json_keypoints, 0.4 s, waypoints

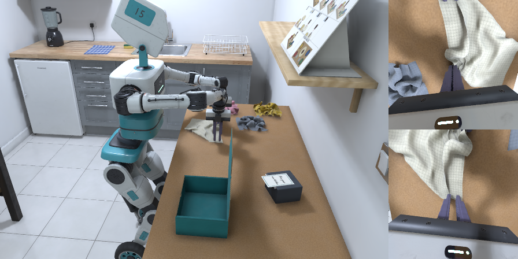R 439 54 824, 0 0 -100, 100 3 0, 16. L 438 238 825, 0 0 -100, -99 -12 0, 2. Base. Camera 515 -1454 1673, -12 88 -47, 99 14 0
{"right": {"points": [439.1, 54.1, 944.3, 420.9, 53.7, 824.3, 457.1, 54.7, 824.3]}, "left": {"points": [438.5, 237.4, 944.8, 426.9, 236.5, 824.8, 449.1, 239.1, 824.8]}, "base": [0.0, 0.0, 0.000]}

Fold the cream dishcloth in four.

{"right": {"points": [449.3, 57.5, 955.5, 421.5, 59.0, 835.5, 477.2, 56.1, 835.5]}, "left": {"points": [438.2, 237.1, 944.6, 428.2, 236.5, 824.6, 448.0, 239.0, 824.6]}, "base": [-0.2, 0.0, -0.001]}
